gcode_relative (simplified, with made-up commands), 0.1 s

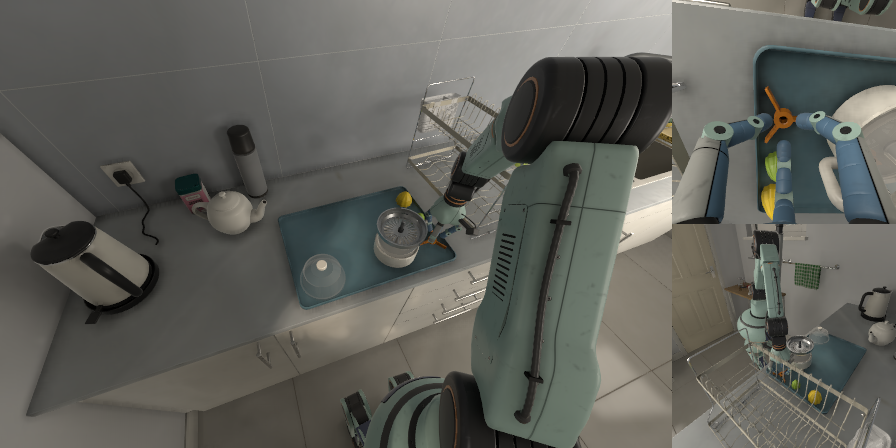R 392 -267 46, 0 3 -100, 42 91 3, 32, tips 0 -24 147, 21 12 147, -21 12 146. Base. Camera 45 185 675, 60 -21 -77, -33 -95 0

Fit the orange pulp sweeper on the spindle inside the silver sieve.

G91 G1 X0.0 Y0.1 Z-6.8 A0.0 B0.0 C0.0 S32.6
